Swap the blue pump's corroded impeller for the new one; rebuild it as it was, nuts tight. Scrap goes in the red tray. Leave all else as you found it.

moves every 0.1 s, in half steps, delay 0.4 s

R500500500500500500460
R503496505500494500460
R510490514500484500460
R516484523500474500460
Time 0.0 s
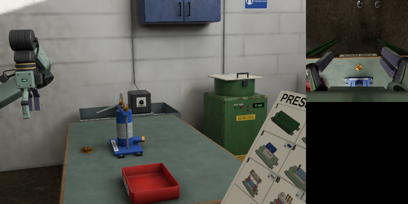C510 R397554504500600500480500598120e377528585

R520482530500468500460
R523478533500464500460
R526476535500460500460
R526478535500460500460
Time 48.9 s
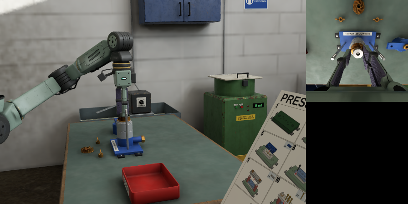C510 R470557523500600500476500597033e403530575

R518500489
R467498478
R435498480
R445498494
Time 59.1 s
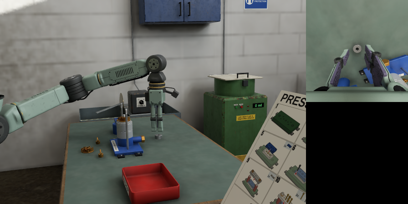C510 R504573549500600500477500403044e419536564

R442438453500560500500
R427464441501568502500
R421488436501566502500e457490534
R418500432501564502500
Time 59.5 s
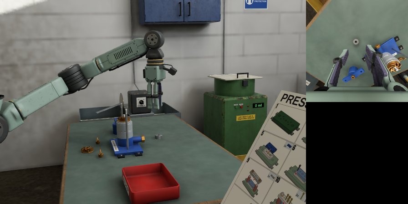C510 R502551547500600499451500413055e419526559

R419514434499562502500
R427530441499556502500
R455558462499534502500e477518529
R481578482e475514525
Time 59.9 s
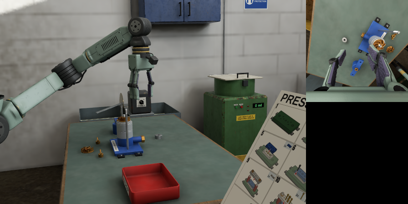C510 R486544535500600500416501446062e410524566

R495570495e485518521
R500546500498498501460e495518514
R500522500498500501460
R500508500498500501460
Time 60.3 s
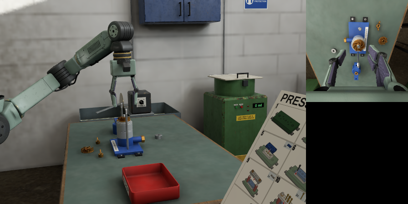C510 R474553524500600501403501477062e405527572

R500502500500500500460
R500500500500500500460
R500500500500500500460
R500500500500500500490
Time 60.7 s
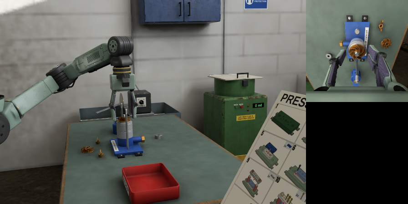C510 R473561524500600500403500476056e404530574

R500500500500500500490
R500500500500500500490
hold
hold
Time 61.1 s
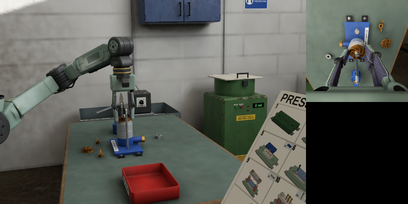C510 R473561524500600500403500476044e404530574

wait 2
R500472500
R499442498
R500420484
R501418465
R503446431
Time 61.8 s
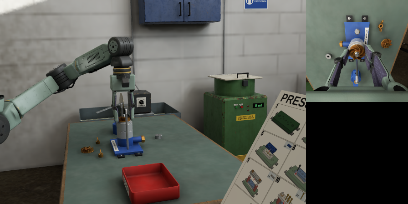C510 R473561524500600500403500476044e404529573

R504482406
R506500395
R505510393
R503530402
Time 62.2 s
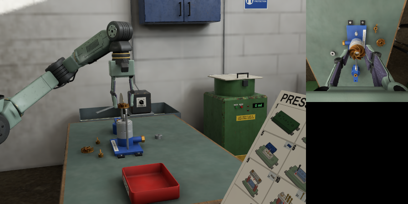C510 R474545519500600500403500476044e408520565

R504554418
R502580446
R501596473
R501606489
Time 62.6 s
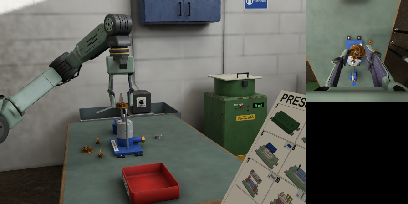C510 R474545496500600500403500476044e417518555

R501608498
R500596500
R499584502
R501562502
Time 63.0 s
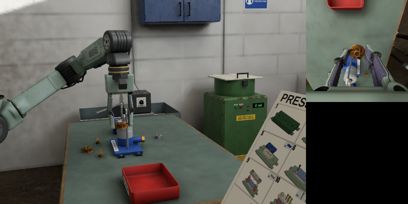C510 R475563486500600500403500476044e421525555

R500540500500500500518
R500520500
hold
hold
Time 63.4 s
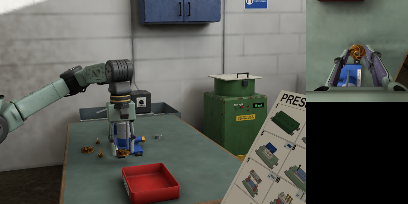C510 R475583486500600500403500476044e423533559

hold
hold
hold
hold
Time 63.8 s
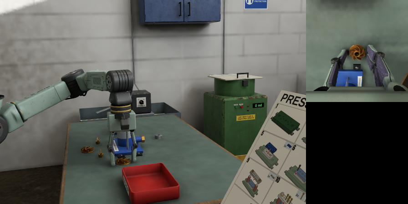C510 R475587486500600500403500476062e423535559

R500470500
R500438500
R499410498
R500396500
R499390504
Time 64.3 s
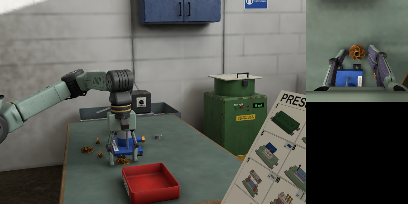C510 R475585486500600500403500476062e423533559

R499388511500500500512
R498400532
R497418559
R498444587
